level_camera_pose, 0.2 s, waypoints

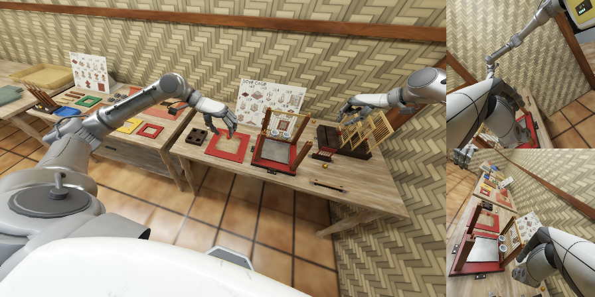R 511 409 494, -5 100 8, -62 -10 78, 5, tips 16 35 134, 17 66 135, 7 47 80, -11 44 71. L 1 407 424, 33 94 -10, -90 35 27, 44, tips 14 -20 134, 25 -81 136, 6 -81 135, -11 -82 131. Base. Camera 735, 0 77 64, 100 0 0
R628602373495600508438490578005t500500500i500500500m500500500r500500500 L500602356533594490410535527044t500500500i500500500m500500500r500500500 B500500500

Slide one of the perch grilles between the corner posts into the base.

R630602372495600507436492576005t500501499i500499500 L500602356533594490410534527045t500499500r500499500
